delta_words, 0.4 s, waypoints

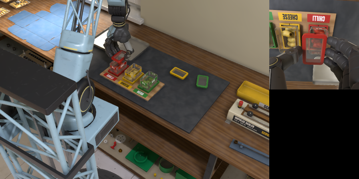R -77 986 1259, 0 100 0, -79 0 61, 54, tips 0 -40 176, 30 37 178, 0 37 178, -30 37 178. Base. Camera 1119, 0 70 71, 100 0 0

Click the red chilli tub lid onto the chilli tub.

R left 12 down 12 away 6 tipaway 0 close 14t500508499i500496499m500495499r500496499 B500500500
